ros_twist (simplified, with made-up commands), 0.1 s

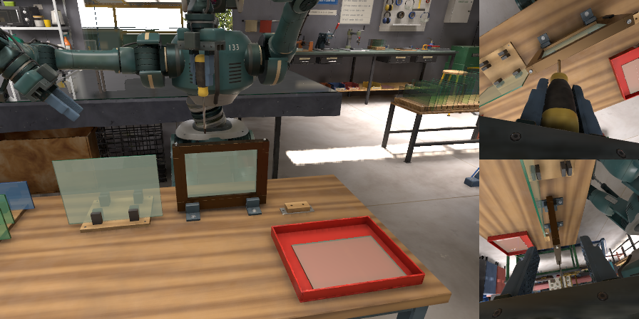R 391 -377 1076, -9 65 -76, -99 -14 0, 53. L 390 -62 1144, 1 0 -100, 65 76 1, 29. Base. Camera 1179 -112 1279, -90 17 -41, 18 98 1

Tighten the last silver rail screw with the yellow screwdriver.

right_twist: {linear: {x: 0.000, y: 0.000, z: 0.000}, angular: {x: 0.00, y: 0.00, z: 0.00}}
right_gripper: {position: 0.053}
left_twist: {linear: {x: 0.001, y: -0.135, z: 0.005}, angular: {x: -0.03, y: 0.01, z: 2.04}}
left_gripper: {position: 0.001}
cmd_vel: {linear: {x: 0.000, y: 0.000}, angular: {z: 0.00}}
